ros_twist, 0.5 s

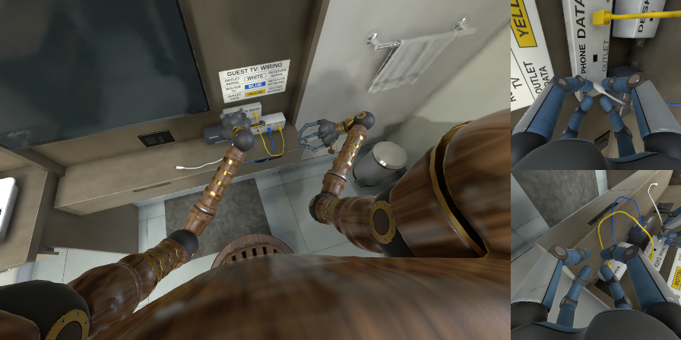R 591 -399 69, 31 70 -64, 81 16 57, 32, tips 0 -25 179, 25 0 179, 0 26 179, -25 0 179. L 731 -76 159, 84 2 -54, -36 -72 -59, 31, tips 0 29 178, 22 1 176, -2 -22 176, -27 -2 178. Base. Camera 96 -19 870, 44 -12 -89, -26 -97 0

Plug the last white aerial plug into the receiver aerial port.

right_twist: {linear: {x: -0.052, y: 0.213, z: 0.036}, angular: {x: -0.04, y: 0.02, z: 0.03}}
right_gripper: {position: 0.032}
right_thumb: {thumb_x: 0.000, thumb_y: 0.000, thumb_z: 0.000}
right_index: {index_x: 0.000, index_y: 0.000, index_z: 0.000}
right_middle: {middle_x: 0.000, middle_y: 0.000, middle_z: 0.000}
right_ring: {ring_x: 0.000, ring_y: 0.000, ring_z: 0.000}
left_twist: {linear: {x: -0.055, y: 0.073, z: 0.054}, angular: {x: 0.03, y: 0.05, z: -0.33}}
left_gripper: {position: 0.011}
left_thumb: {thumb_x: 0.000, thumb_y: -0.017, thumb_z: -0.007}
left_index: {index_x: -0.022, index_y: -0.001, index_z: -0.010}
left_middle: {middle_x: 0.001, middle_y: 0.021, middle_z: -0.009}
left_ring: {ring_x: 0.022, ring_y: 0.002, ring_z: -0.010}
cmd_vel: {linear: {x: -0.001, y: 0.000}, angular: {z: 0.001}}
